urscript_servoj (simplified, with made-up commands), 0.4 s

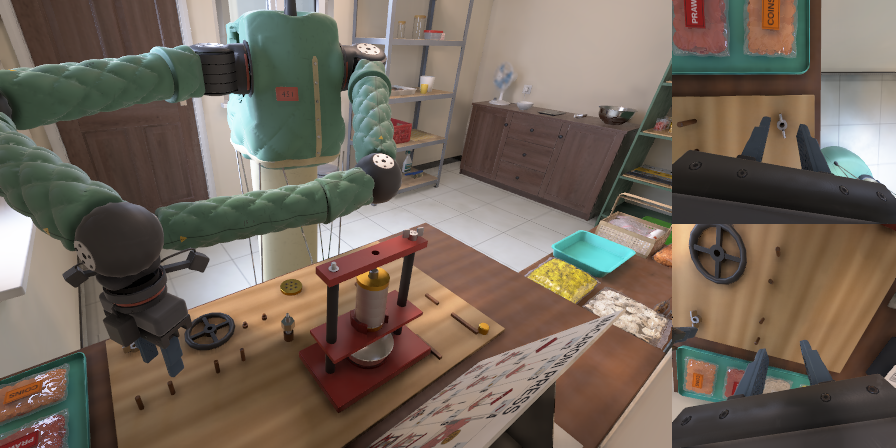R joints 85 58 -96 96 86 -80 -95, 808 -413 147, 0 1 -100, 73 68 1, 43. L joints 68 -15 -88 70 69 -72 -6, 632 -499 67, 0 -30 -95, -100 1 0, 37. Torso joints 730. Base. Camera 1212 -307 571, -81 33 -49, 36 93 3
right: servoj([1.4890, 1.0136, -1.6710, 1.6728, 1.5011, -1.3977, -1.6551])
right: rq_move(154)
left: servoj([1.1845, -0.2646, -1.5346, 1.2264, 1.1958, -1.2582, -0.0978])
left: rq_move(170)
set_torso([0.730])
set_base([0.000, 0.000, 0.0000])

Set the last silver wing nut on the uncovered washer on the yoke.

left: servoj([1.1781, -0.2649, -1.5392, 1.2232, 1.1889, -1.2501, -0.0985])
